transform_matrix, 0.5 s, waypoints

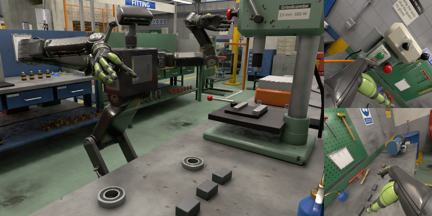R 462 -480 339, 82 17 -55, 22 -97 4, 96, tips 15 -10 124, 24 102 126, 6 103 125, -10 40 66, -21 39 59. L 471 94 534, 53 -84 -8, -84 -54 6, 96, tips 15 12 123, 21 -106 124, 4 -106 125, -13 -107 122, -28 -104 102. Camera 1001 -984 447, -59 76 -27, 79 61 0
right matrix: 0.524 0.223 0.822 0.462 0.155 -0.974 0.165 -0.480 0.837 0.041 -0.545 0.339; gripper: 0.096; thumb: 0.015 -0.010 0.124; index: 0.024 0.102 0.126; middle: 0.006 0.103 0.125; ring: -0.010 0.040 0.066; little: -0.021 0.039 0.059
left matrix: 0.098 -0.841 0.532 0.471 -0.034 -0.537 -0.843 0.094 0.995 0.065 -0.081 0.534; gripper: 0.096; thumb: 0.015 0.012 0.123; index: 0.021 -0.106 0.124; middle: 0.004 -0.106 0.125; ring: -0.013 -0.107 0.122; little: -0.028 -0.104 0.102

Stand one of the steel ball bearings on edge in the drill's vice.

right matrix: 0.724 0.323 0.610 0.469 0.265 -0.946 0.186 -0.588 0.637 0.027 -0.770 0.179; thumb: 0.015 -0.010 0.123; index: 0.024 0.104 0.125; ring: -0.010 0.041 0.066; little: -0.021 0.039 0.060
left matrix: 0.098 -0.841 0.532 0.471 -0.034 -0.537 -0.843 0.093 0.995 0.064 -0.081 0.534
